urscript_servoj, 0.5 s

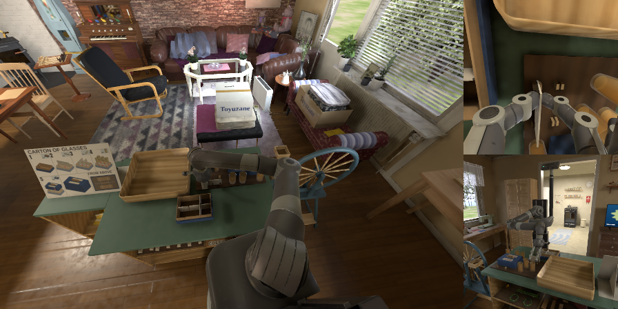R joints 43 107 88 114 100 -114 -63, 585 124 67, 18 -3 -98, 97 -16 18, 0, tips 0 -13 175, 30 119 161, 0 8 177, -30 119 162. Torso joints 866. Base. Camera 31 133 915, 63 -20 -75, -29 -96 0
servoj([0.7547, 1.8718, 1.5403, 1.9934, 1.7509, -1.9977, -1.0997])
rq_move(255)
set_thumb([0.000, -0.013, 0.175])
set_index([0.030, 0.119, 0.161])
set_middle([0.000, 0.008, 0.177])
set_ring([-0.030, 0.119, 0.162])
set_torso([0.866])
set_base([0.000, 0.000, 0.0000])

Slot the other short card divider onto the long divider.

servoj([0.7516, 1.7926, 1.6017, 2.0396, 1.8727, -2.0316, -1.1280])
set_thumb([0.000, 0.002, 0.168])
set_index([0.030, 0.104, 0.172])
set_middle([0.000, -0.014, 0.166])
set_ring([-0.030, 0.104, 0.172])
set_base([0.000, 0.000, -0.0002])
